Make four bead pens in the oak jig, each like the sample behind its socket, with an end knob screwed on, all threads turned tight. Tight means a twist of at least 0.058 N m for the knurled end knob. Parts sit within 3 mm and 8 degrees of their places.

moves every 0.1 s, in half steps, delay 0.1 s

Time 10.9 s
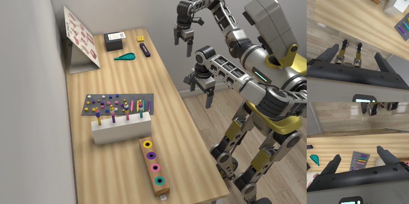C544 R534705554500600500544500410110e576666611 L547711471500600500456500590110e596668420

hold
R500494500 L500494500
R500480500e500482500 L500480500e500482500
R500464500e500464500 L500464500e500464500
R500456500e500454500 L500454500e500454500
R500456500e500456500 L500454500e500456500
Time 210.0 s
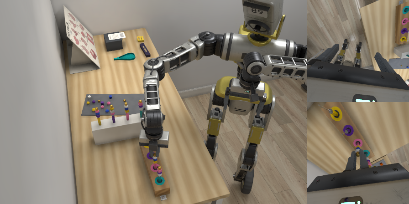C544 R499745423500600500595500468012e500690496 L582698440500600500404500528110e653654441

R500500500500614500500
R500500500500614500500
R500500500500612500500e499494498
R500500500502612500500
R498500500500614500500
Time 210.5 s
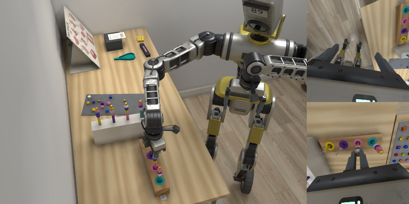C544 R500745423500600501519501402012e500690495 L582698440500600500404500527110e653654441

R500500500500614500500
R500500500500612500500
R500500500500612502500
R500500500502614500500e500496498
R500500500500614500500
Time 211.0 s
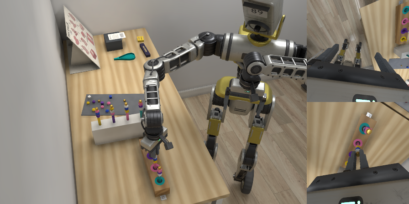C544 R500745423500600500424501435012e500691495 L582698440500600500404500527110e653654442

R500500500500588500500
R500500500500542500500
hold
hold
R500500500500500500510
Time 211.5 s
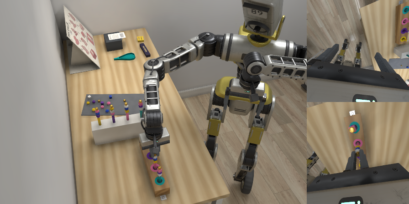C544 R500745423500600500405500470012e500691496 L582698440500600500404500528110e653654442

R500500500500500500507
R500500500500492500500
R500500500500454500500
R500500500500412500500
R500500500500392500500
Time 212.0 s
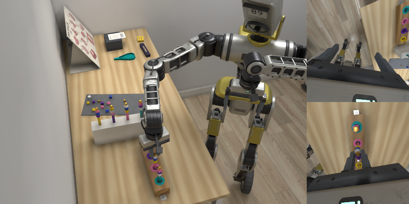C544 R500745423500600500420500440019e500691495 L582698440500600500404500528110e653654442

R500500500500388500500e500490498
R500500500500386500500
R500500500498386500500
R500502502500386500500
R498500500500388500500
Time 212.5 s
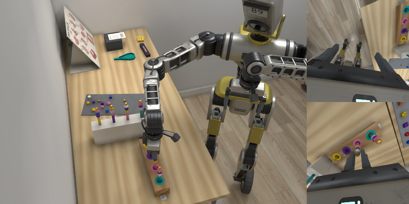C544 R500745423500600500502500400019e500691496 L582698440500600500404500528110e653654441

R500500498500388500500
R500500500500386500500e500494500
R500500500500386500500
R500498500500388500500
R500500500500388500500
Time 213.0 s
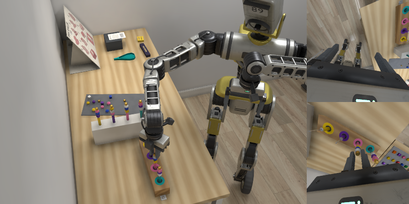C544 R499745423500600500593500462019e500690496 L582698440500600500404500528110e653653441

R500500500500386500500e499492498
R500500500500386500500
R500498500500388500500
R500498500500388500500
R500502500500386500500
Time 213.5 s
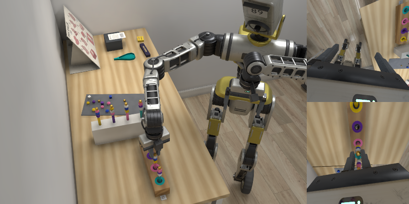C544 R499744423500600500578500562019e499690496 L582698440500600500404500528110e653654442

R500502500500386500500
R500500500500388500500e500496502
R500500500500388500500
R500500500500386500500
R500500500500386500500e500498502
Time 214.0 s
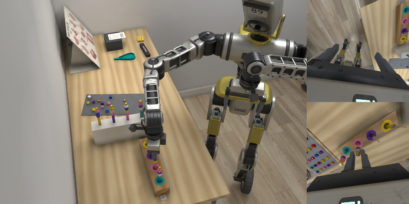C544 R499745423500600500495500600019e499690496 L582698440500600500404500528110e653654441

R500500500498388500500
R500500500498388500500
R500500500500394500500e500494498
R500500500500434500500
R500498498500476500500
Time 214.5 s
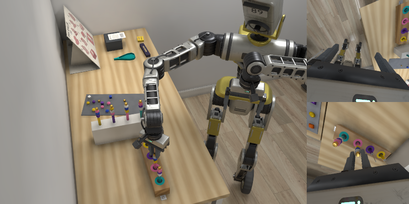C544 R499745423500600499412500548019e499689496 L582698440500600500404500528110e653654441

hold
hold
R500500500500500500489
hold
hold
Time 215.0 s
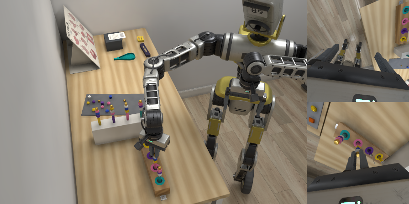C544 R500745423500600500411500546012e499689496 L582698440500600500404500528110e653654441

hold
R500500502500508500500
R500500502500546500500
R500500500500588500500
R500500500502606500500
R500500500502610500500
